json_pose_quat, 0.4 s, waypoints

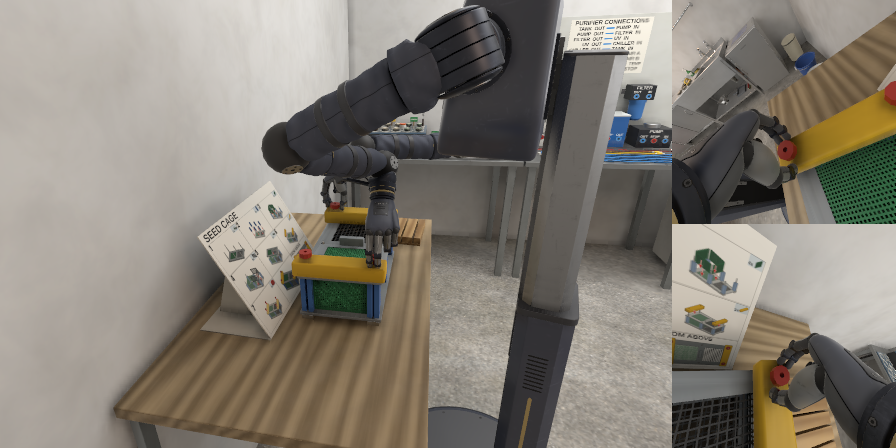R 514 -215 182, 0 -1 -100, 96 -26 0, 38, tips 15 20 125, 24 72 126, 6 73 126, -10 40 63, -22 40 56. L 262 69 183, 1 0 -100, 35 -94 0, 38, tips 14 -20 124, 24 -73 126, 6 -75 125, -10 -41 61, -22 -40 55. Base. Camera -70 875 647, 43 -81 -40, -89 -46 -3
{"right": {"position": [0.514, -0.215, 0.182], "rotation": [0.002, 0.795, 0.606, -0.004], "gripper": 0.038, "thumb": [0.015, 0.020, 0.125], "index": [0.024, 0.072, 0.126], "middle": [0.006, 0.073, 0.126], "ring": [-0.010, 0.040, 0.063], "little": [-0.022, 0.040, 0.056]}, "left": {"position": [0.262, 0.069, 0.183], "rotation": [0.001, -0.984, -0.177, -0.004], "gripper": 0.038, "thumb": [0.014, -0.020, 0.124], "index": [0.024, -0.073, 0.126], "middle": [0.006, -0.075, 0.125], "ring": [-0.010, -0.041, 0.061], "little": [-0.022, -0.040, 0.055]}, "base": [0.000, 0.000, 0.000]}

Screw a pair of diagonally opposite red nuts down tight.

{"right": {"position": [0.514, -0.214, 0.182], "rotation": [-0.001, 0.500, 0.866, -0.003], "ring": [-0.010, 0.040, 0.066], "little": [-0.021, 0.039, 0.059]}, "left": {"position": [0.263, 0.070, 0.183], "rotation": [-0.002, -0.885, -0.465, -0.004], "thumb": [0.014, -0.021, 0.124], "index": [0.024, -0.073, 0.125], "middle": [0.006, -0.073, 0.125], "ring": [-0.010, -0.040, 0.064], "little": [-0.022, -0.040, 0.058]}}
